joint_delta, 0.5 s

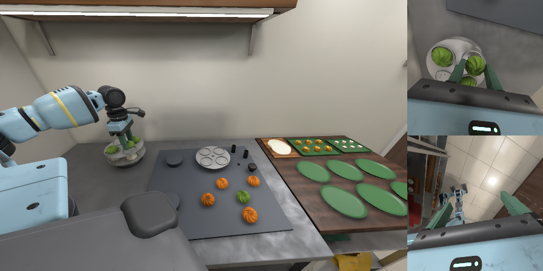R joints 44 124 11 120 -47 95 -149, 314 -386 1153, 0 0 -100, 0 -100 0, 110. L joints 107 114 -74 102 96 -95 -48, 254 656 970, 0 0 -100, -61 -80 0, 43. Torso joints 388. Base. Head 49 32. Camera 180 67 1314, 56 64 -52, 75 -66 0

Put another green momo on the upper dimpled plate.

L490502459487494548477511 B500500500
